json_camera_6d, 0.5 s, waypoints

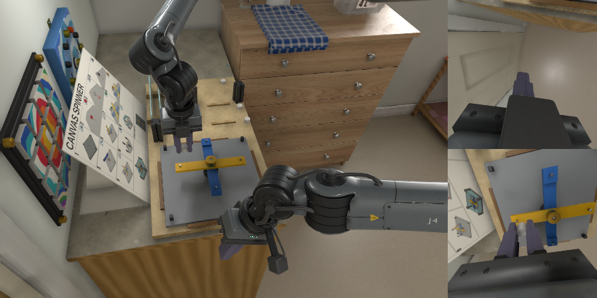R -106 -7 822, -3 66 75, 98 -12 15, 19. L 4 207 629, -41 66 63, 89 15 42, 0. Base. Camera 1572, 4 -67 -74
{"right": {"position": [-0.106, -0.007, 0.822], "rotation": [-0.186, -0.738, 0.649, 0.982, -0.119, 0.147], "gripper": 0.019}, "left": {"position": [0.004, 0.207, 0.629], "rotation": [-0.189, -0.733, 0.653, 0.894, 0.147, 0.423], "gripper": 0.000}, "base": [0.000, 0.000, 0.000]}

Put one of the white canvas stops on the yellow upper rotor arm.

{"right": {"position": [-0.121, 0.031, 0.844], "rotation": [-0.186, -0.737, 0.650, 0.982, -0.121, 0.144], "gripper": 0.000}, "left": {"position": [0.004, 0.207, 0.629], "rotation": [-0.188, -0.734, 0.653, 0.894, 0.147, 0.423], "gripper": 0.000}, "base": [0.000, 0.000, 0.000]}
